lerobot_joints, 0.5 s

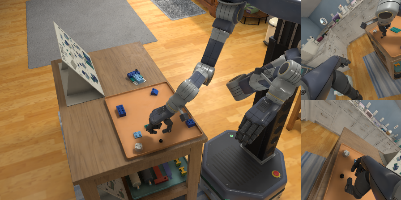R joints -17 39 -18 71 -21 -90 58, 583 -40 39, -1 0 -100, 88 -47 -1, 10, tips 18 29 106, 17 65 108, 6 43 74, -10 40 66, -22 39 59. L joints -44 49 65 135 -31 -116 -51, 382 239 180, 0 0 -100, -100 0 0, 96, tips 15 12 123, 21 -106 124, 4 -106 125, -13 -107 122, -28 -104 102. Torso joints 539. Camera 1009 638 920, -38 -65 -65, -84 53 -5
{"right_j1.pos": -17.4, "right_j2.pos": 39.4, "right_j3.pos": -17.7, "right_j4.pos": 70.7, "right_j5.pos": -20.6, "right_j6.pos": -90.0, "right_j7.pos": 57.6, "right_grip.pos": 10, "right_thumb_x.pos": 17.8, "right_thumb_y.pos": 29.2, "right_thumb_z.pos": 106.3, "right_index_x.pos": 17.5, "right_index_y.pos": 64.8, "right_index_z.pos": 107.9, "right_middle_x.pos": 6.1, "right_middle_y.pos": 43.3, "right_middle_z.pos": 73.7, "right_ring_x.pos": -9.7, "right_ring_y.pos": 40.4, "right_ring_z.pos": 66.3, "right_little_x.pos": -21.6, "right_little_y.pos": 39.1, "right_little_z.pos": 59.4, "left_j1.pos": -43.8, "left_j2.pos": 49.4, "left_j3.pos": 65.3, "left_j4.pos": 135.4, "left_j5.pos": -31.1, "left_j6.pos": -115.7, "left_j7.pos": -51.1, "left_grip.pos": 100, "left_thumb_x.pos": 15.1, "left_thumb_y.pos": 12.0, "left_thumb_z.pos": 123.1, "left_index_x.pos": 21.1, "left_index_y.pos": -105.7, "left_index_z.pos": 124.2, "left_middle_x.pos": 4.0, "left_middle_y.pos": -106.2, "left_middle_z.pos": 125.3, "left_ring_x.pos": -12.5, "left_ring_y.pos": -106.9, "left_ring_z.pos": 121.5, "left_little_x.pos": -28.1, "left_little_y.pos": -104.4, "left_little_z.pos": 102.2, "t1.pos": 538.5}

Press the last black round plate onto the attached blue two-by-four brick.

{"right_j1.pos": -18.7, "right_j2.pos": 39.7, "right_j3.pos": -18.1, "right_j4.pos": 67.3, "right_j5.pos": -20.7, "right_j6.pos": -87.0, "right_j7.pos": 59.7, "right_grip.pos": 10, "right_thumb_x.pos": 17.7, "right_thumb_y.pos": 29.9, "right_thumb_z.pos": 106.3, "right_index_x.pos": 17.2, "right_index_y.pos": 64.5, "right_index_z.pos": 107.8, "right_middle_x.pos": 6.3, "right_middle_y.pos": 43.3, "right_middle_z.pos": 73.8, "right_ring_x.pos": -9.8, "right_ring_y.pos": 40.4, "right_ring_z.pos": 65.6, "right_little_x.pos": -21.4, "right_little_y.pos": 39.2, "right_little_z.pos": 59.1, "left_j1.pos": -43.8, "left_j2.pos": 49.5, "left_j3.pos": 65.4, "left_j4.pos": 135.4, "left_j5.pos": -31.1, "left_j6.pos": -115.7, "left_j7.pos": -51.1, "left_grip.pos": 100, "left_thumb_x.pos": 15.0, "left_thumb_y.pos": 12.0, "left_thumb_z.pos": 123.1, "left_index_x.pos": 21.1, "left_index_y.pos": -105.7, "left_index_z.pos": 124.2, "left_middle_x.pos": 4.0, "left_middle_y.pos": -106.2, "left_middle_z.pos": 125.3, "left_ring_x.pos": -12.6, "left_ring_y.pos": -106.9, "left_ring_z.pos": 121.5, "left_little_x.pos": -28.2, "left_little_y.pos": -104.4, "left_little_z.pos": 102.2, "t1.pos": 538.5}
